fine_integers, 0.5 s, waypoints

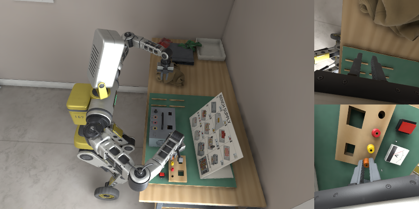R 444 -190 875, 0 0 -100, -87 -49 0, 14. L 386 375 964, 0 0 -100, 100 0 0, 23. Base. Camera 310 -742 1988, 2 64 -76, 100 3 5
44396,-18998,87473,-27137,15808,-31,1351,38634,37461,96369,-22241,-22177,19,2348,0,0,0

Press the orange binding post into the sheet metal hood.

43369,-16778,96879,-27016,15977,49,32,38595,37470,96405,-22242,-22179,18,2348,0,2,1
